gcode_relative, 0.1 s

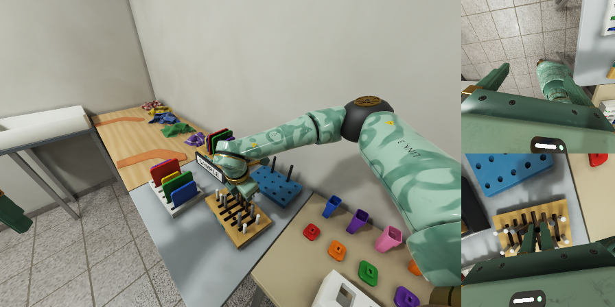R 475 -214 114, 7 -32 -95, -98 -21 0, 11. L 447 302 283, -1 0 -100, 0 -100 0, 110. Base. Head -22 35. Camera 179 -33 532, 76 -31 -58, -38 -93 0

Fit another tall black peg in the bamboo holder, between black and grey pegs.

T1 G91 G1 X-0.1 Y-0.3 Z3.2 A0.0 B0.0 C0.0 S0.0
